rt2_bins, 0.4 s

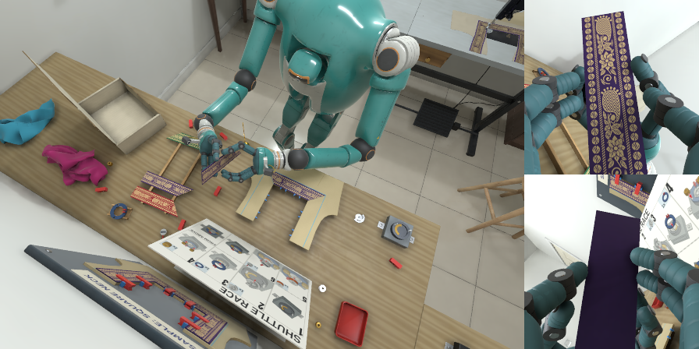R 624 42 221, 46 82 35, 57 3 -82, 40, tips 0 -29 145, 12 24 146, -12 30 147. L 591 60 209, 77 -61 19, -49 -38 79, 55, tips 0 37 145, 12 -35 147, -12 -35 147. Base. Camera 762 365 858, -30 -28 -91, -68 74 0

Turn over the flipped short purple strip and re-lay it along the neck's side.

0 128 128 128 128 128 128 204 128 128 128 128 128 128 128 128 128 129 125 126 128 128 128 144 128 128 128 128 128 128 128 128 128 128 128 128
